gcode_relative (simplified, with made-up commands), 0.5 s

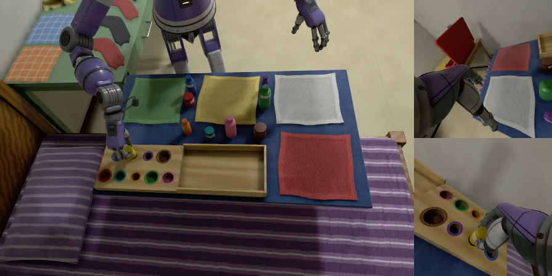R 485 -369 74, 1 1 -100, 94 -34 1, 24, tips 16 26 124, 24 66 126, 6 64 125, -10 43 56. L 363 359 243, 0 0 -100, -94 -34 0, 96, tips 15 12 123, 21 -106 124, 4 -106 125, -13 -107 122. Base. Camera 1094 -92 992, -52 2 -85, 25 96 -13

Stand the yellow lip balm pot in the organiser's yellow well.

T1 G91 G1 X0.4 Y-0.1 Z-9.5 A0.0 B0.0 C0.0 S9.9
